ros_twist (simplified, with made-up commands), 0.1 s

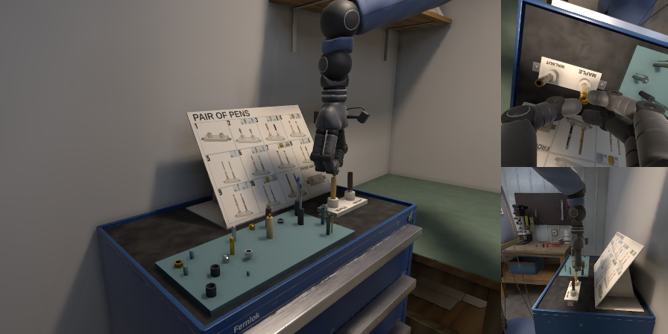R 647 -343 107, 0 0 -100, -5 100 0, 3, tips 0 -15 159, 15 13 161, -15 7 158. Base. Camera 304 400 312, 62 -75 -23, -77 -63 -2

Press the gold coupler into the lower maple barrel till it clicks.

twist: {linear: {x: 0.001, y: 0.001, z: -0.006}, angular: {x: 0.00, y: 0.00, z: 0.00}}
gripper: {position: 0.000}
thumb: {thumb_x: 0.000, thumb_y: 0.000, thumb_z: 0.000}
index: {index_x: 0.000, index_y: 0.000, index_z: 0.000}
middle: {middle_x: 0.000, middle_y: 0.000, middle_z: 0.000}
cmd_vel: {linear: {x: 0.000, y: 0.000}, angular: {z: 0.00}}
